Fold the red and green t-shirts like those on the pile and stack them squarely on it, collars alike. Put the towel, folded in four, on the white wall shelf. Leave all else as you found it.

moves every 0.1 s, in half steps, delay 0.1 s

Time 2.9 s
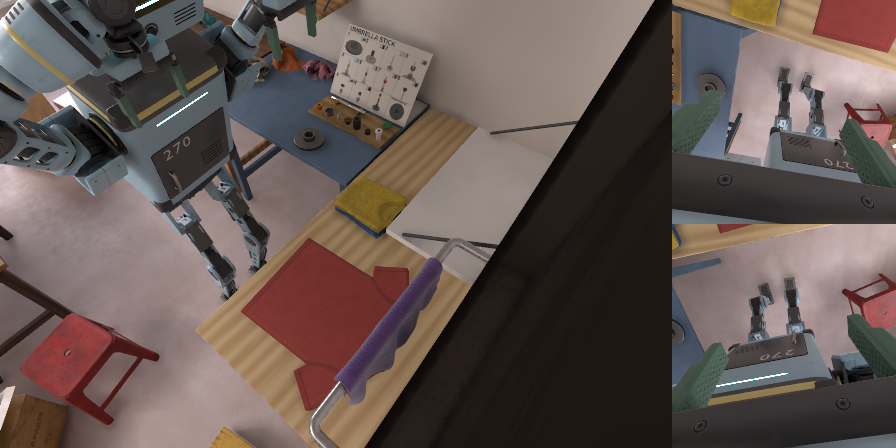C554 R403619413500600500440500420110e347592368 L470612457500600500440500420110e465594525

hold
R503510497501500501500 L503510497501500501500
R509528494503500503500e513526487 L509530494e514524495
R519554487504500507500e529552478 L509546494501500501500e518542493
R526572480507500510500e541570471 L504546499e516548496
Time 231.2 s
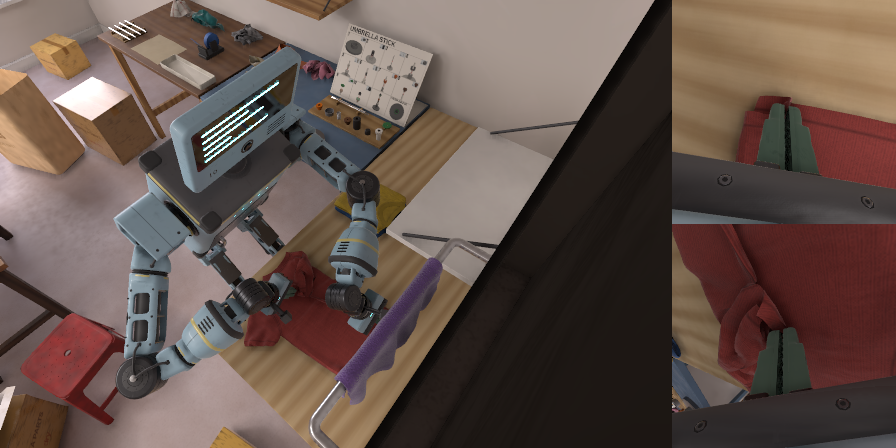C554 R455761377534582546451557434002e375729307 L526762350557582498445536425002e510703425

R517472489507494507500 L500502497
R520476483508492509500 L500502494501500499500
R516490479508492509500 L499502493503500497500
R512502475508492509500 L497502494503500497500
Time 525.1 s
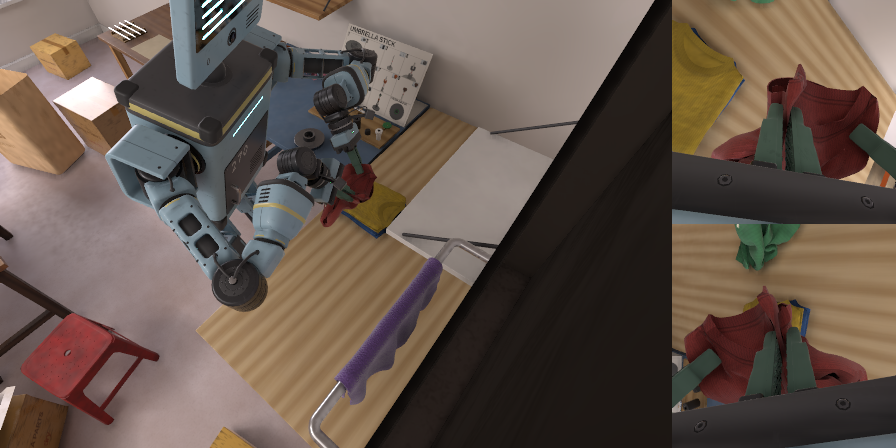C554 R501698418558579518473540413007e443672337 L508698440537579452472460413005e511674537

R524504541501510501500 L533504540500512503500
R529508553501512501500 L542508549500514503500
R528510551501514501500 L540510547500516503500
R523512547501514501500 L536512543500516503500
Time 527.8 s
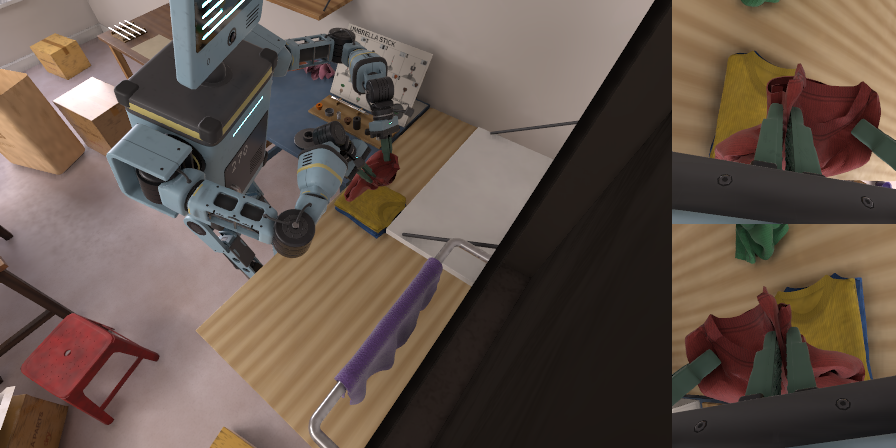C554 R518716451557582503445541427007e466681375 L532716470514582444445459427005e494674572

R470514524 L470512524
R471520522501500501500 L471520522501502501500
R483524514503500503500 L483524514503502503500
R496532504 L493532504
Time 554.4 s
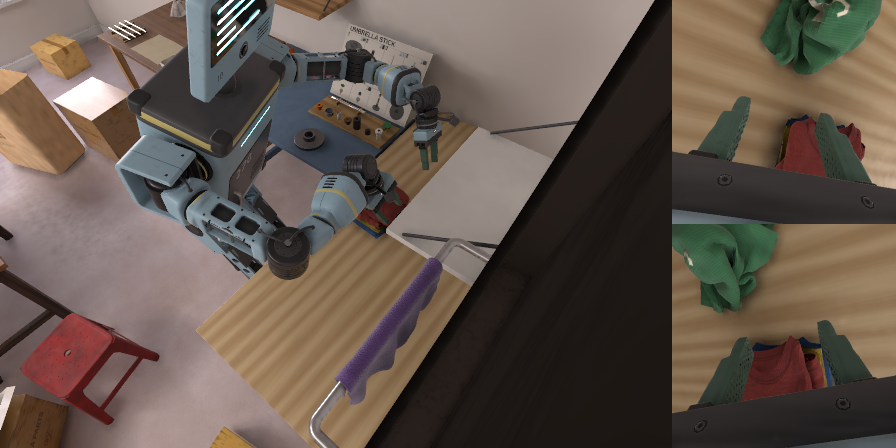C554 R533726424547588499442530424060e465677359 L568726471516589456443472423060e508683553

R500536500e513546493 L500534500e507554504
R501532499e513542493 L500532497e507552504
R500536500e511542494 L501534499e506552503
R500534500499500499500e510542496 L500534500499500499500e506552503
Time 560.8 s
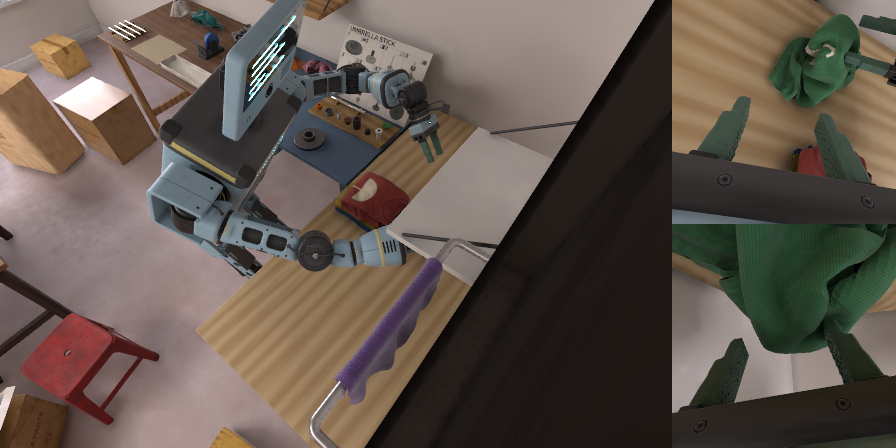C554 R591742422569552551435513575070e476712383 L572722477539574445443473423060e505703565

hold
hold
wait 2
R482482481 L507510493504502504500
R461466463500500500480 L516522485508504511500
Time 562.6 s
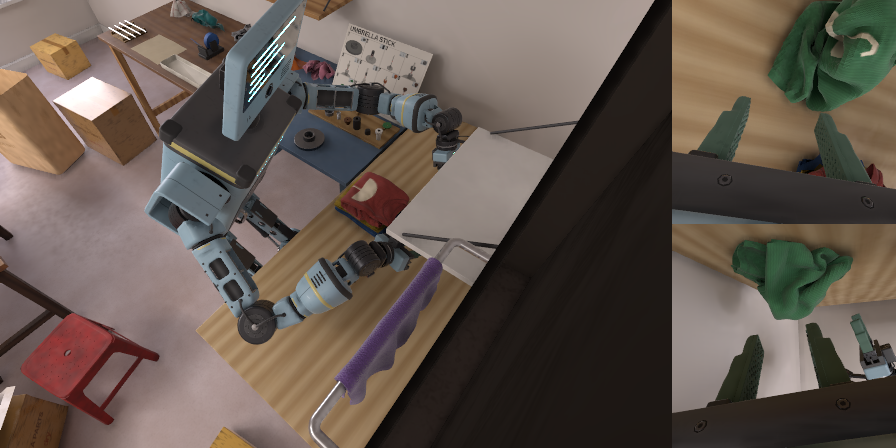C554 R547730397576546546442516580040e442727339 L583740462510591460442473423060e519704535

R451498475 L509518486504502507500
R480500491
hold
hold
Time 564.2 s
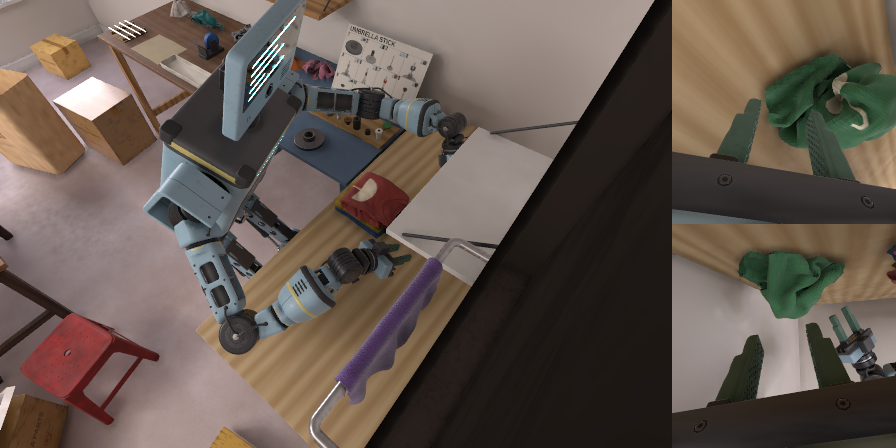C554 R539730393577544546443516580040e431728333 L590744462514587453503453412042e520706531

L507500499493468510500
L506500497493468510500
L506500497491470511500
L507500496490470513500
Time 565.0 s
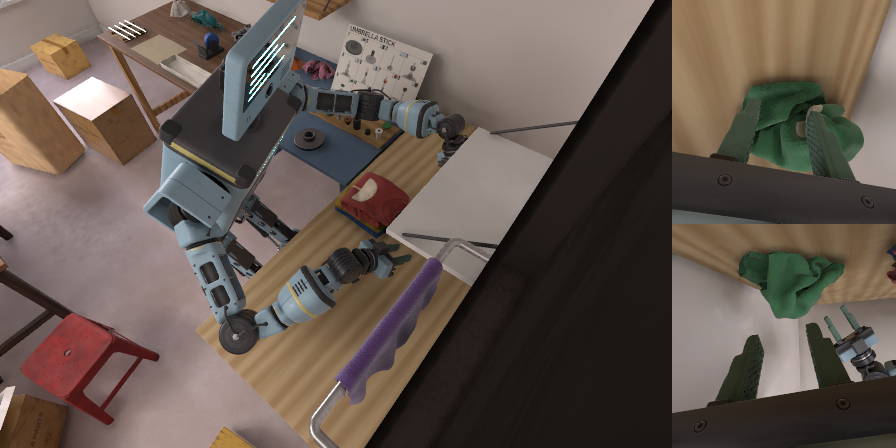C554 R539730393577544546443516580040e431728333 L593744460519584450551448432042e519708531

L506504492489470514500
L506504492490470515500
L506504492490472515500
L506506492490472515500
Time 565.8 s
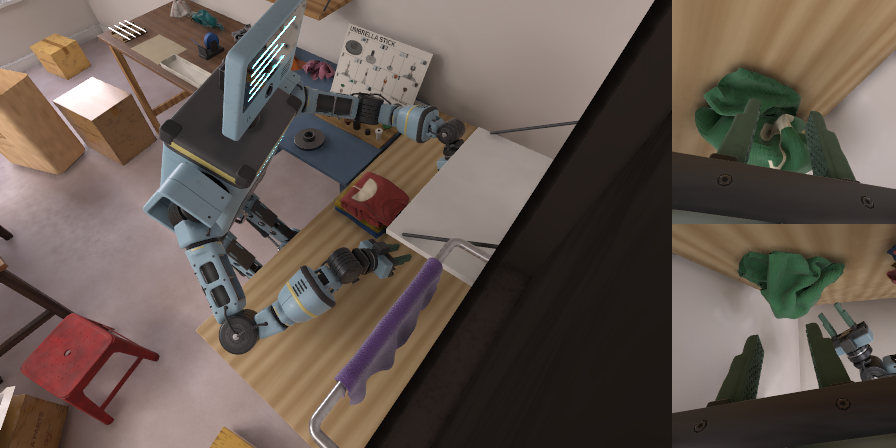C554 R539730393577544546443516580040e431728333 L595746456523581446585456470042e518711529

L506506492490472515500
L504508490489472514500
L506508489490472515500
L506508489491472517500
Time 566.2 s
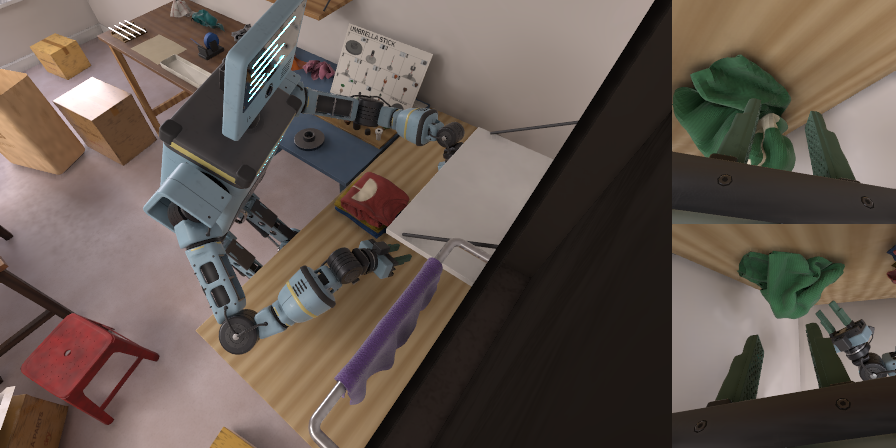C554 R539730393577544546443516580040e431728333 L596748454525579445594465493042e518712528

L506506489491472517500
L506508489490472518500
L506508489490472518500
L504508487490472518500
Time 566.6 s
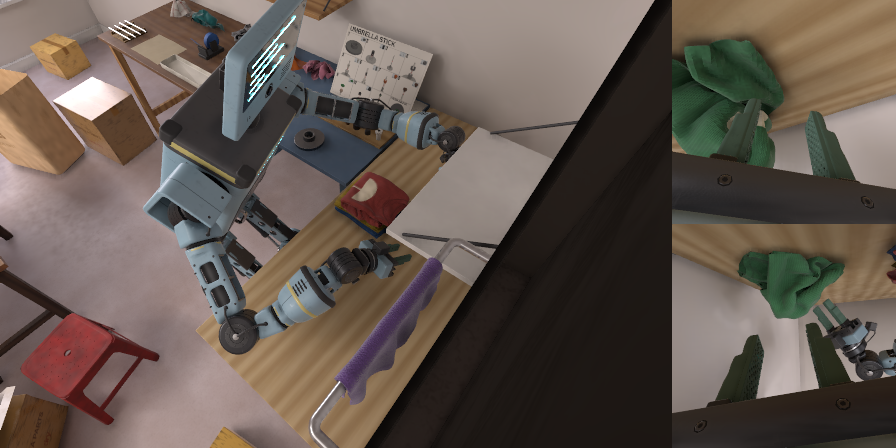C554 R539730393577544546443516580040e431728333 L597749452526579445597479515042e518713525

L504510487490472518500
L506512486491472517500
L506512486490472515500
L506510486488472517500
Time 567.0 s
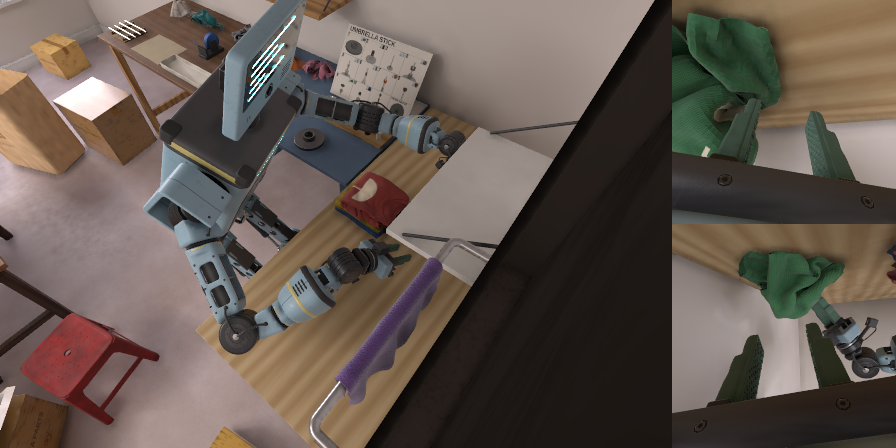C554 R539730393577545546443516580040e431728333 L598752449527579445593494536042e518714521

L504512484490472518500
L504512484490474518500
L504512484490474518500
L504512487491474517500
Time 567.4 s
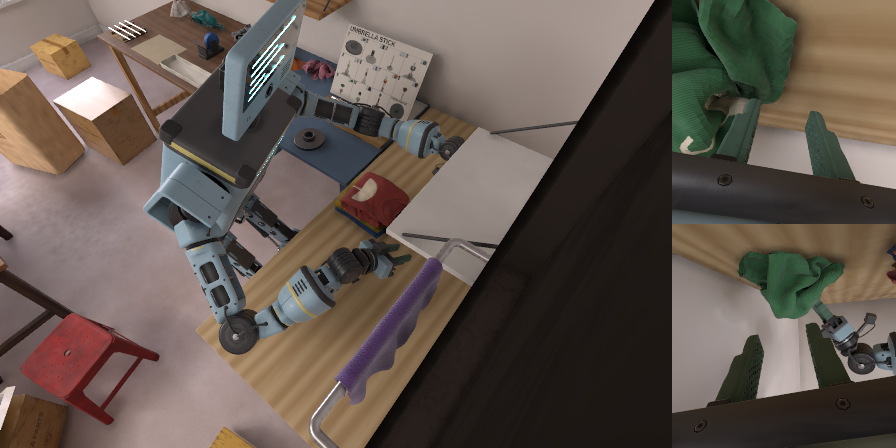C554 R539730393577544546443516580040e431728333 L599754446527578444583510554042e518714517

L503506492496482510500
L501502496
hold
hold
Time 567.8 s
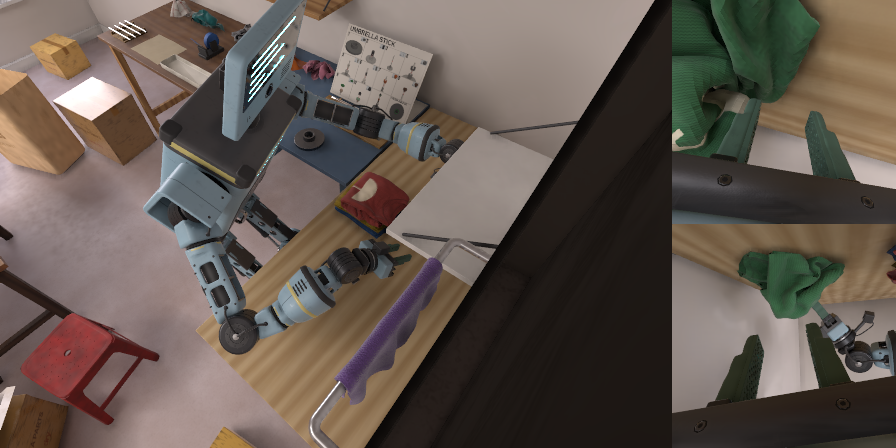C554 R539730393577544546443516580040e431728333 L600755444528578444576517562042e518714515

L506508489499502496503
L512516478499504493500
L513520470499506490500
L516518470499504490500
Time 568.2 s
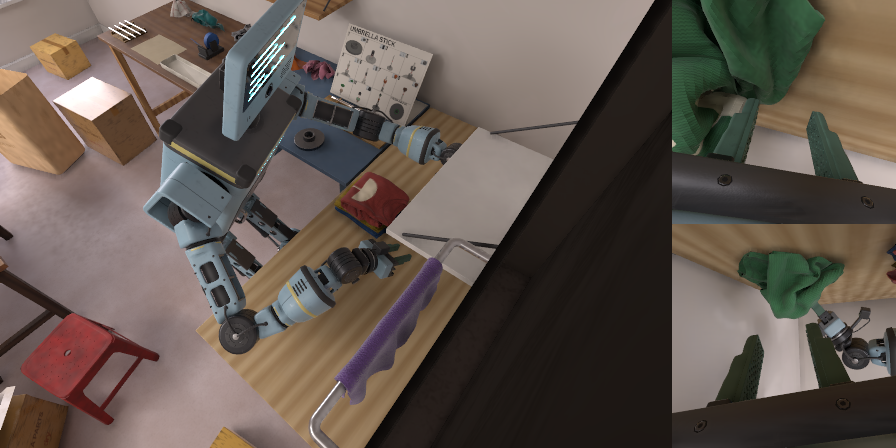C554 R539730393577545546443516580040e431728333 L602758441530577443578515561045e518714512

L514520472497504491500
L513518473499504493500
L509512483500502494500
hold
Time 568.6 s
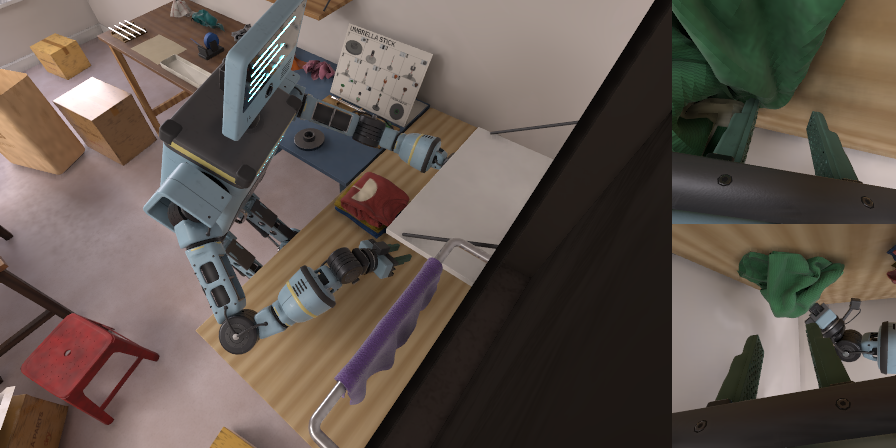C554 R539730393577545546443516580040e431728333 L605761435533574441581511558045e518713502

hold
hold
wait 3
L500502500
L500506500
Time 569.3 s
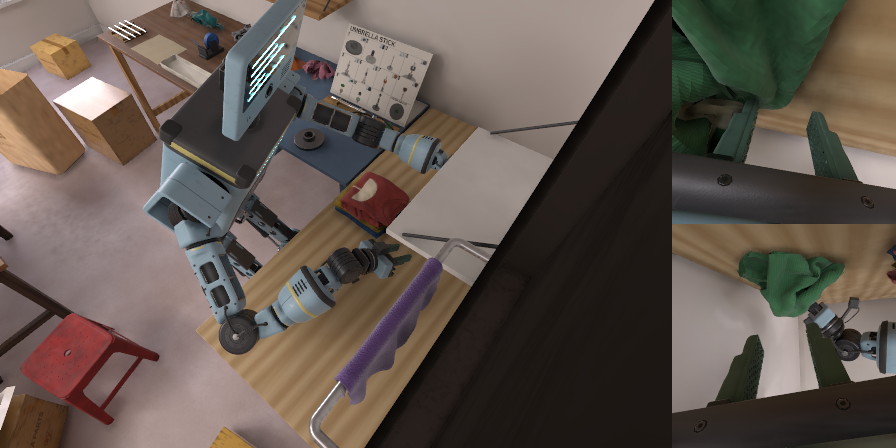C554 R539730393577544546443516580040e431728333 L605762435533574441581510558045e518712501

L500510500
L500510500
L500510500
L500510500
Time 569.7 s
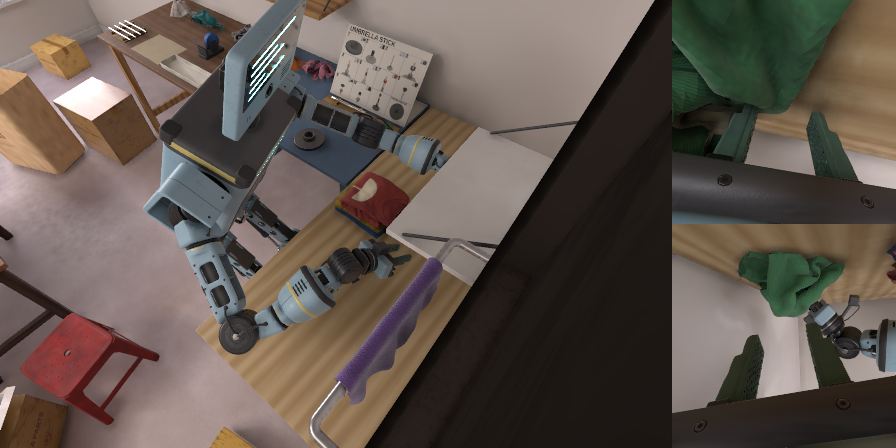C554 R539730393577544546443516580040e431728333 L605763435533574441581510558045e517712500

L500510500
L500500500
hold
hold
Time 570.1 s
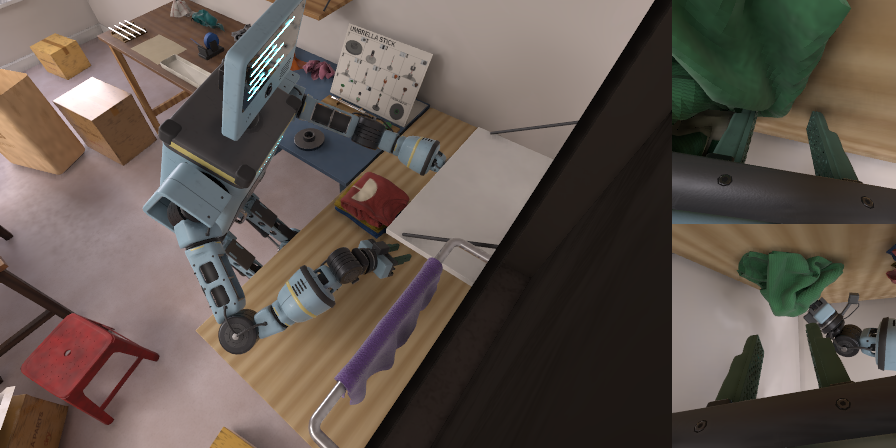C554 R539730393577544546443516580040e431728333 L605764435533574441581510558045e517712499

hold
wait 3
L500502497
L501504496
hold
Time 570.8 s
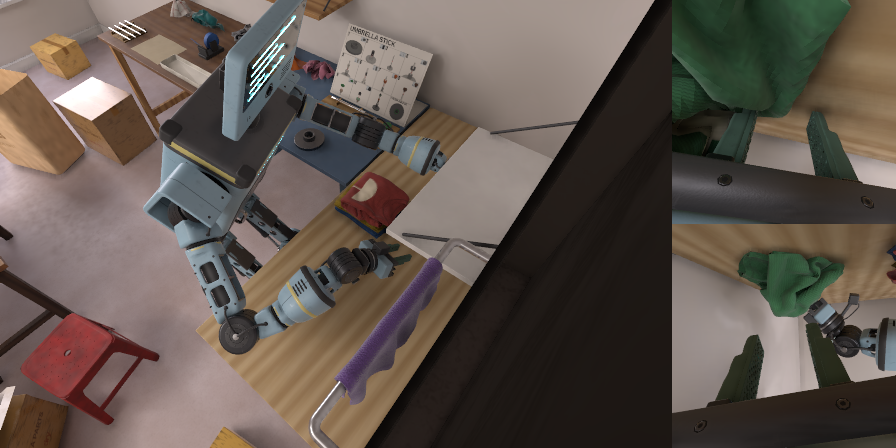C554 R539730393577544546443516580040e431728333 L605764435533574441581510558045e517712499

L500504497500500500495
L499506496
L496504496500500500491
L494504494
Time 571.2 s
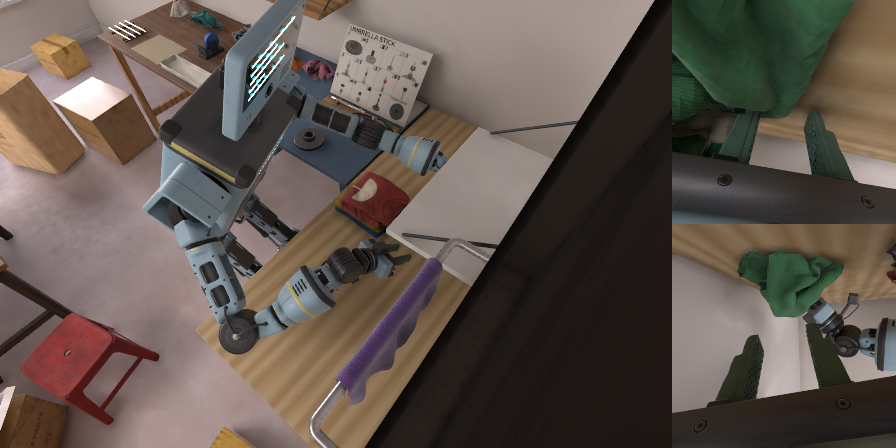C554 R539730393577544546443516580040e431728333 L605764435534574442581509559040e517712498

L494504494499502501494
L494504494
L494504494499500501495
L493504493
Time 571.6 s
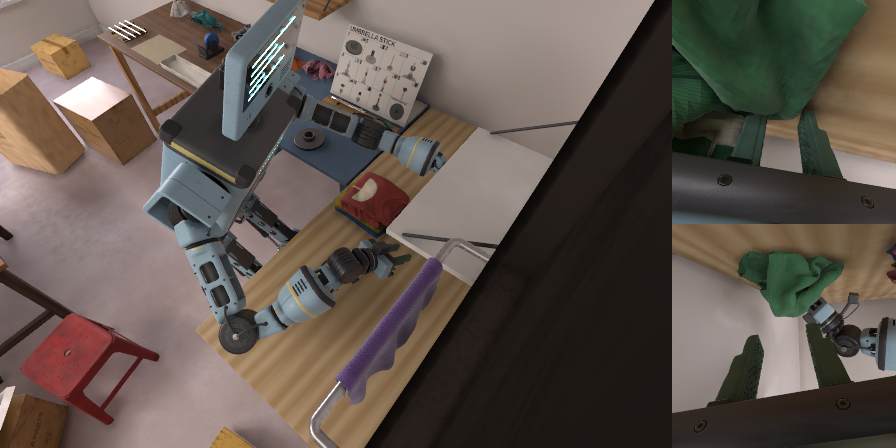C554 R539730393577544546443516580040e431728333 L605764434534574441581510558028e517713499

L493504493500500500490
L493506493501502501490
L496506499501500501497
L494506497
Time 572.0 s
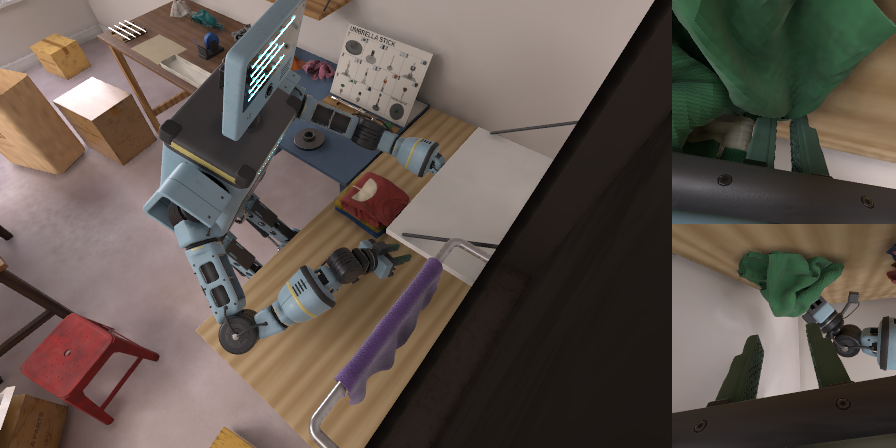C554 R539730393577544546443516580040e431728333 L603764433534574441581509558013e517714500

L496506499500500500496
L496506499
L497508500501500501495
L496508499
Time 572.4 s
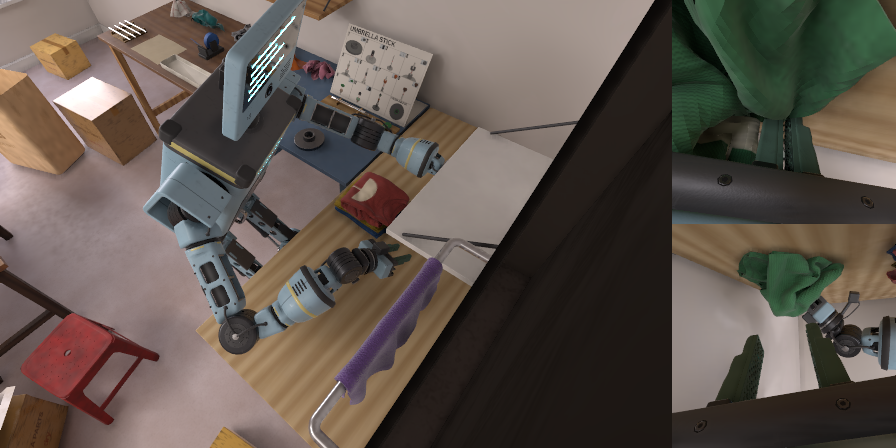C554 R539730393577544546443516580040e431728333 L603764432534573441581509558004e517715501

L496508499
L497508500
hold
hold
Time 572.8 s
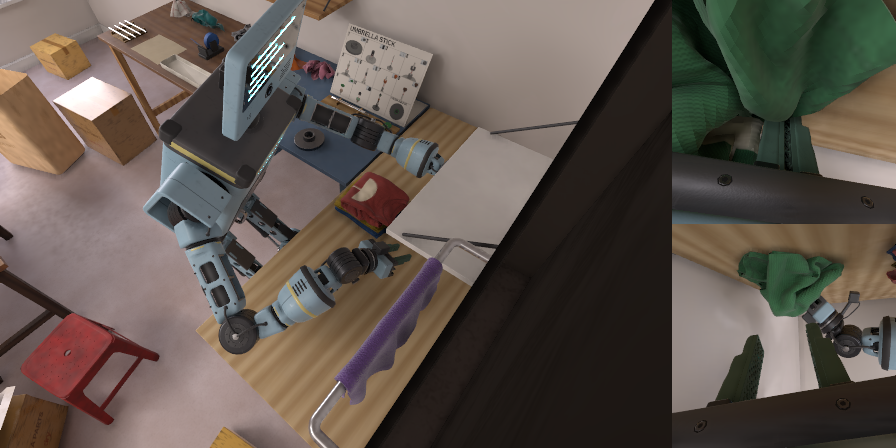C554 R539730393577544546443516580040e431728333 L602764432534574441581509558002e517715501

L497510500
hold
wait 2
R479502481503498500500 L500484508503504500500
R458502463 L500458514504506499500
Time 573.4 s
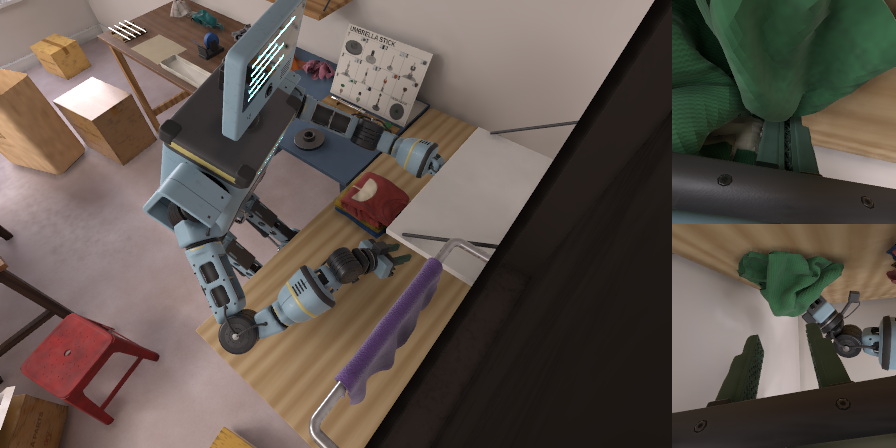C554 R539730393577544546443516580040e431728333 L602764431534574441581509558002e517715502

R450500457504498499500 L496436513504508493500
R451498461506496497500 L489434508503510489500
R454498464506496497500 L482438504504510484500
R457496464506496497500 L473440498506512483500
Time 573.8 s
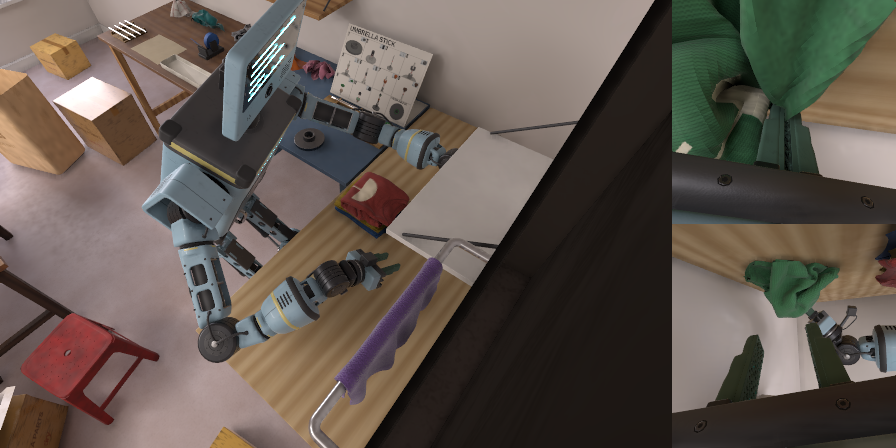C554 R529730384577542549441514580040e419725326 L601753434534574442584504554002e518714510

R455494466506496497500 L469446494506512483500
R455494466504494499500 L468452490504512482500
R458496468504490499500 L465462484506512483500
R461496468504486499500 L463470477509514483500
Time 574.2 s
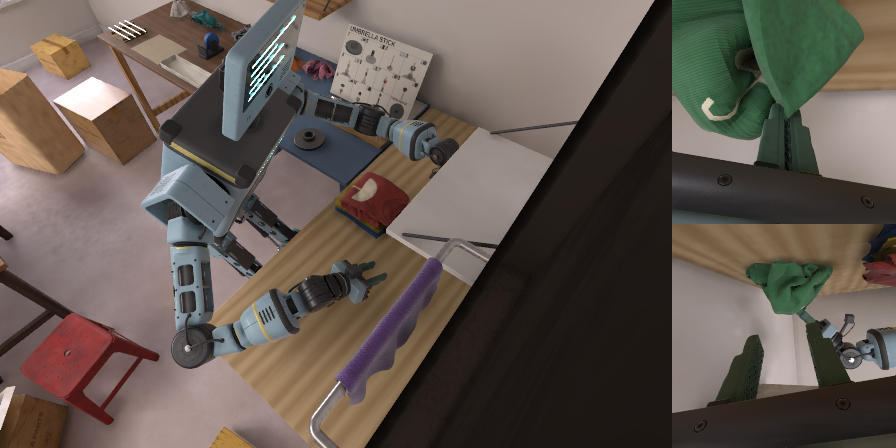C554 R519729377576539552439512578040e406719321 L594741433539571442588490547002e518714519

R461496468503484497500 L462476470509514483500
R459494470503484497500 L458478466509512483500
R461494471503484497500 L455478463509514483500
R464494474503484497500 L452480460509514486500
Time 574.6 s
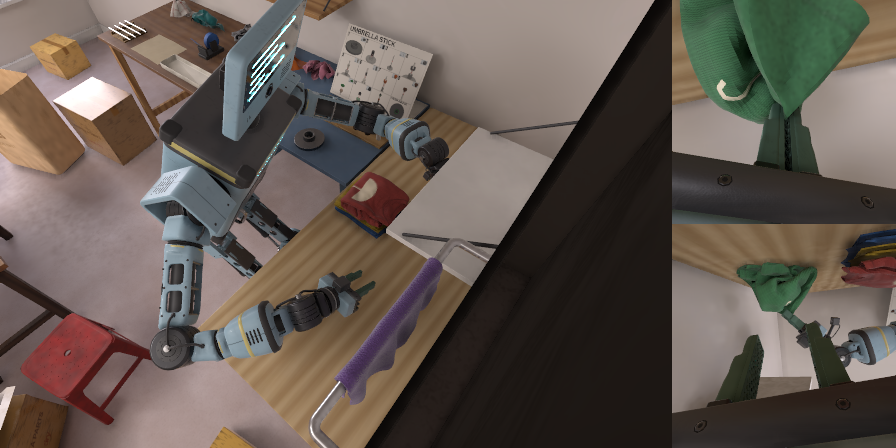C554 R511728369570536561432512572040e397715319 L586736427543570442590476537002e519713521

R465496476504486496500 L451484458509514486500
R465496476504486496500 L451484456509514483500
R468496476504486499500 L451484458509512483500
R469496477504488499500 L452486460509512486500
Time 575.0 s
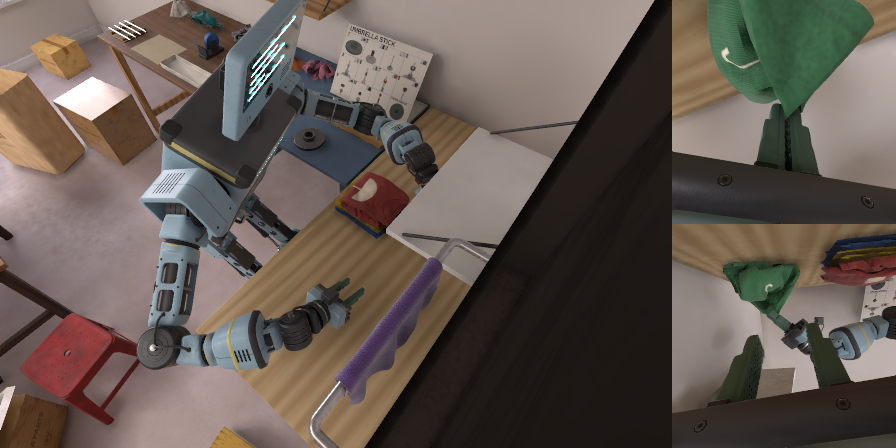C554 R503727364564533569425512565040e391714319 L575732418545568443589463526002e519713518

R472496480503490500500 L454486461509512489500
R472496480503492500500 L451486461510510490500
R473498478504494501500e483482497 L451488461510510490500
R475500480504494501500 L451488461509510492500
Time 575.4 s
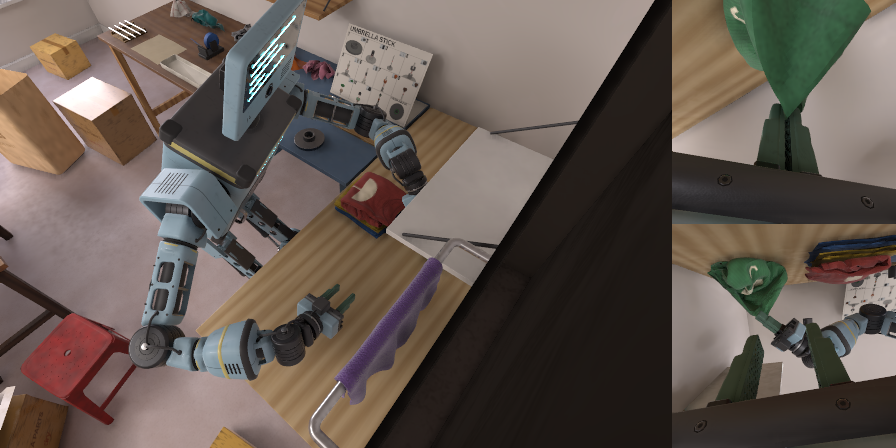C554 R496725359559531575420511559040e387712319 L564729410547568443587453516002e519712513

R476498481504494501500 L450488460509510492500
R475498483504494501500 L450490460510510490500
R476498484504492501500 L448490458509512489500
R479498484503492500500 L448490458509512489500
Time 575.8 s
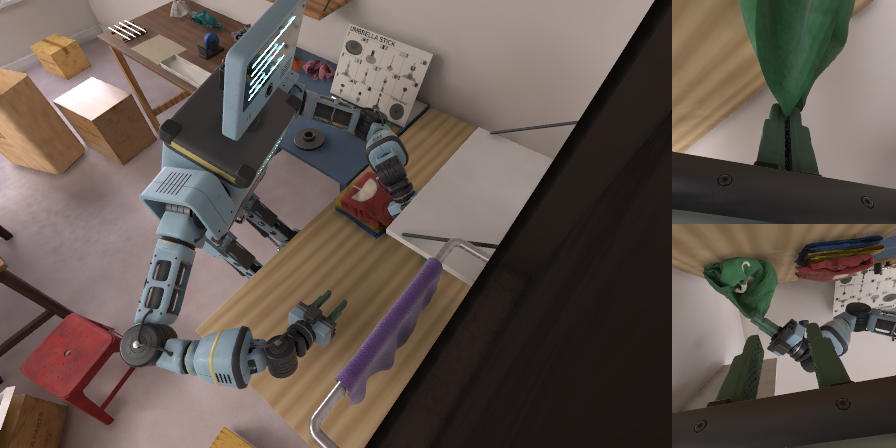C554 R491725355555529578417508556040e384709319 L554726401547569445584446506002e519710506

R480498486503494500500 L448492458510510490500
R482498487504494501500 L451492461509510492500
R489500491 L468494476
L489500491501502499500
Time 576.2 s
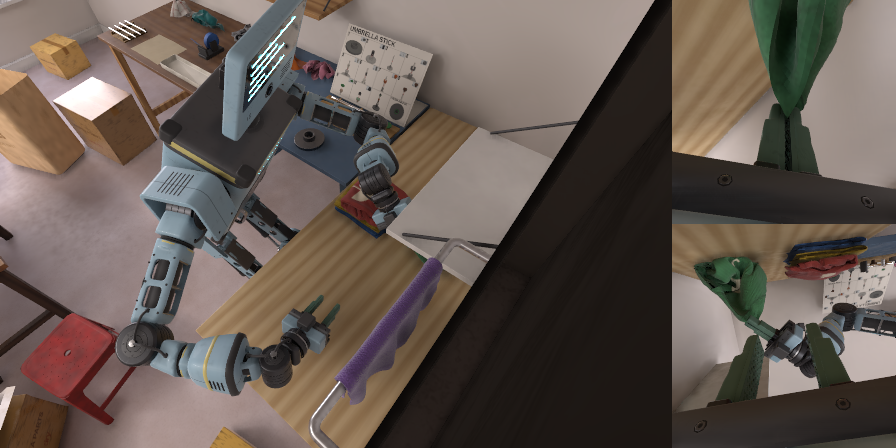C554 R487725351551527581415506552040e382708318 L542724392548568445580440495002e518707497

hold
hold
hold
hold
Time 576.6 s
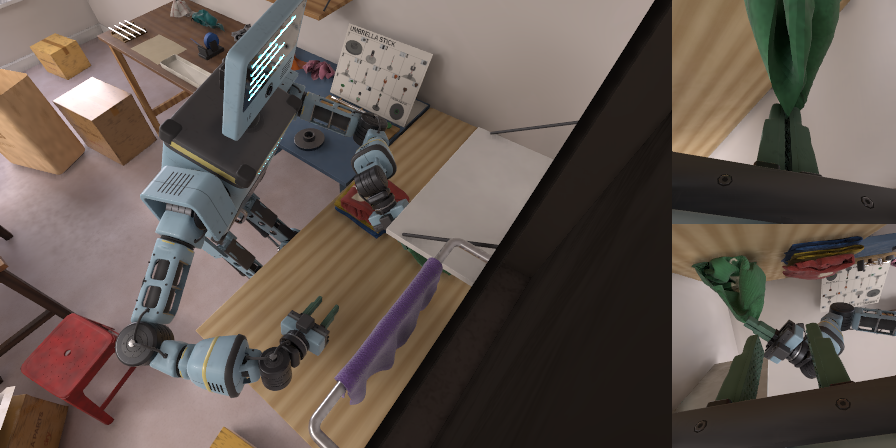C554 R486725351551527582414506551040e382708319 L541724391548568445579440494002e518707496

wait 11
B500500499
B498497490
B494492475
B490486458
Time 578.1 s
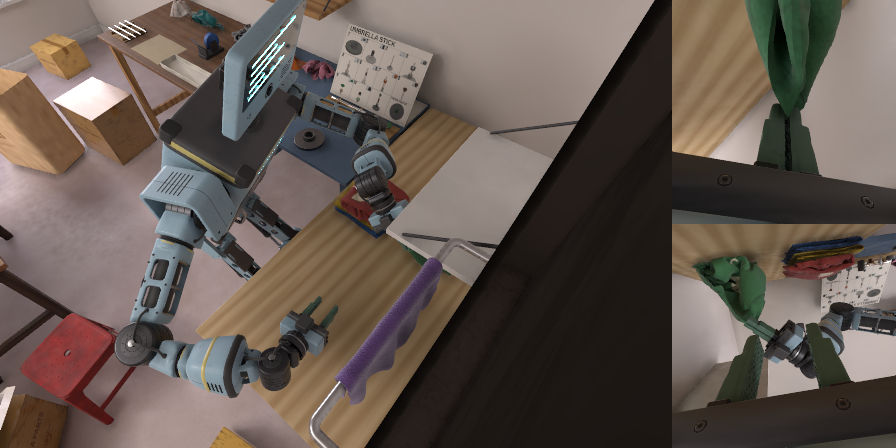C554 R485725350551527581415505552040e380708318 L540724390548569445580440494002e518707495

B487482444
B486480436
B485480435
B486481440
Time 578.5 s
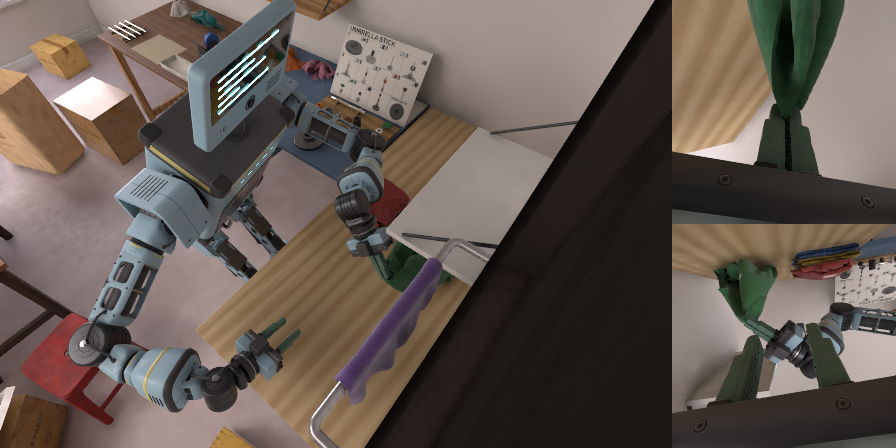C554 R459725334564527572424506565040e351708319 L520724364538569438577440481002e515707471

B488484449
B492488463
B496494481
hold
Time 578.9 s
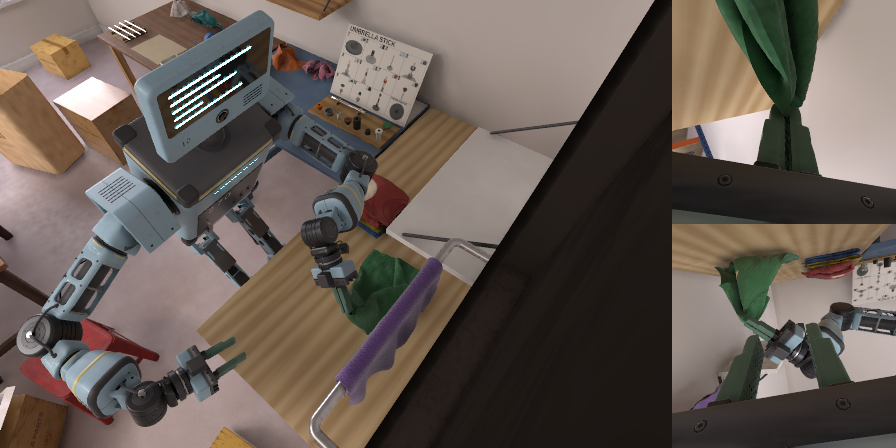C554 R430725322574527562435506576040e322708324 L495724343529568433573439470002e507707449

hold
hold
hold
hold
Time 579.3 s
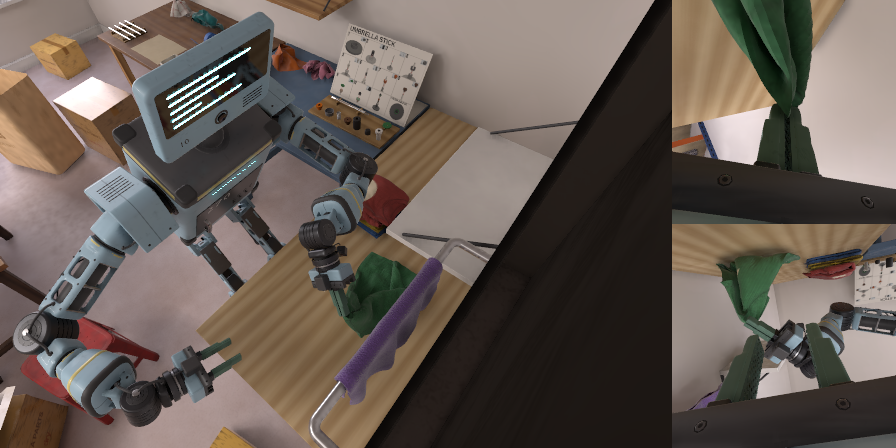C554 R430725322574527561436506576040e321708324 L495724342528568433573440469002e507707448

hold
hold
hold
hold
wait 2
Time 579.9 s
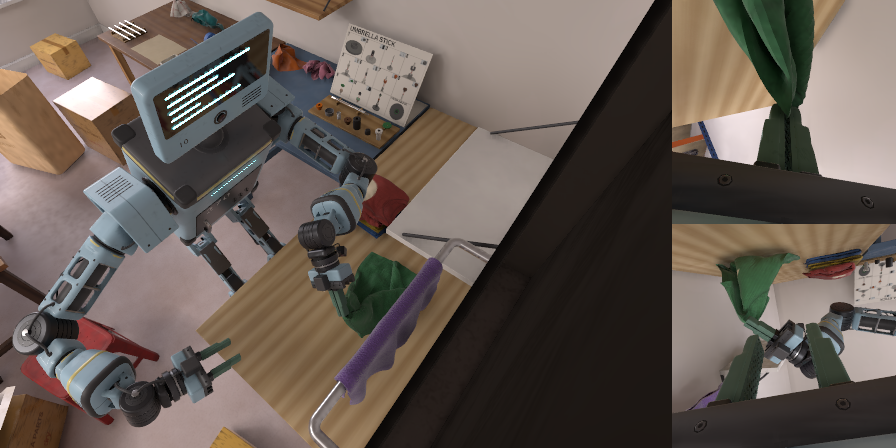C554 R430725321575527561436506576040e321708324 L495724342528568433573440469002e507707448

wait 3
R500490500e500502503 L500490500e500490500
R500474500e503498506 L500472500e499474501
R500458500499500499500e504488507 L500454500499500499500e496458501
R500446500e504480507 L500444500e494448503
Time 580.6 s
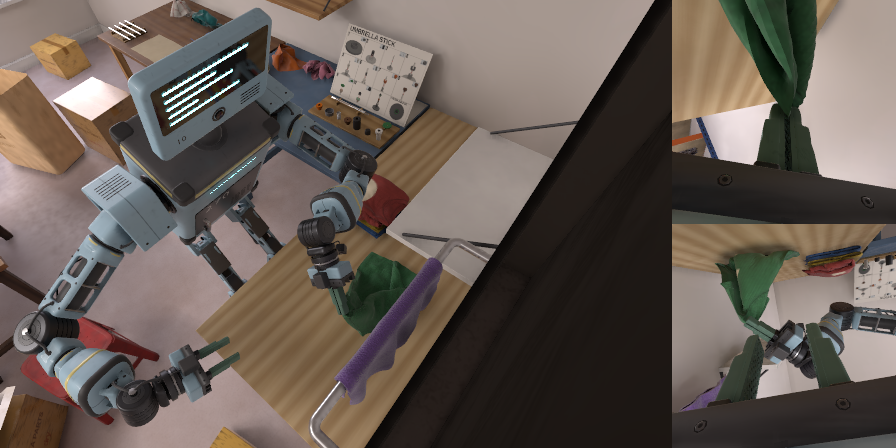C554 R430721321575527561436506576040e321708325 L495720342528568432573439469002e507704448

R500448500e504476507 L500446500e493446504
R500454500499500499500e504474507 L500450500e491448506
R500460500e506474509 L500456500499500499500e490450507
R500460500e506472509 L500458500e489448508
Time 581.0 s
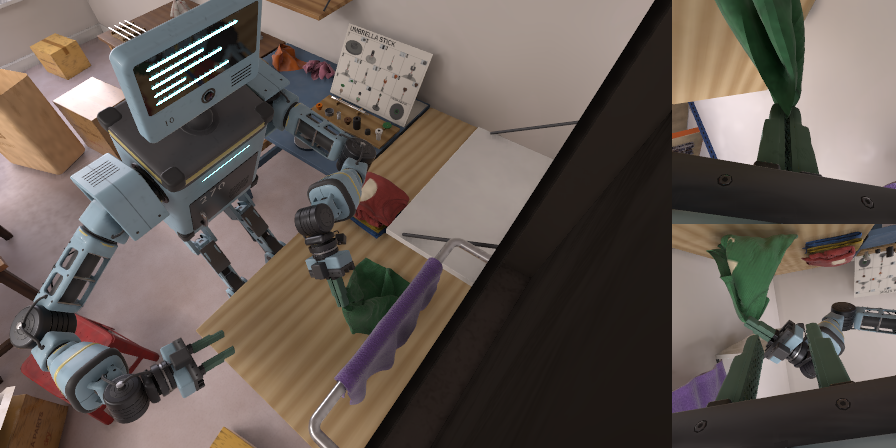C554 R430711321575526561436507576040e322703326 L495709342529568432573439470002e505693449

R499458501e507470507 L500458500e489446508
R500460500e507472510 L499462501e486448508
R500468500501500501500e508474511 L499472501e482452510
R500484500e511478514 L500488500501502501500e477458511
